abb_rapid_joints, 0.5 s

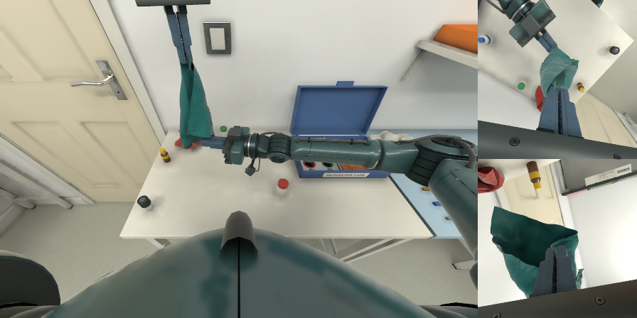R joints 73 33 -95 105 53 4 20, 459 96 176, 25 96 -11, -97 26 2, 2. L joints 139 18 -120 74 137 -95 68, 473 106 391, 0 0 -100, -39 92 0, 2. Torso joints 343. Base. Head 0 48. Camera 108 0 490, 67 0 -74, 0 -100 0
T_ROB_R: MoveAbsJ [72.8,33.1,-95.0,105.1,52.8,3.6,20.3], vmax, fine, tool0;
T_ROB_R: g_MoveTo 1.7;
T_ROB_L: MoveAbsJ [139.4,17.7,-120.2,73.8,136.9,-94.8,68.1], vmax, fine, tool0;
T_ROB_L: g_MoveTo 1.7;
Set_torso [343.5];
Set_base [0.0,0.0,0.0];
Set_head [0.0,48.0];

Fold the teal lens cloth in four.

T_ROB_R: MoveAbsJ [64.0,37.1,-80.8,116.7,47.7,-19.2,22.5], vmax, fine, tool0;
T_ROB_R: g_MoveTo 0.0;
T_ROB_L: MoveAbsJ [139.0,17.1,-122.2,72.9,137.5,-93.6,78.0], vmax, fine, tool0;
T_ROB_L: g_MoveTo 0.8;
Set_base [-0.1,0.0,0.0];
Set_head [-0.1,47.9];
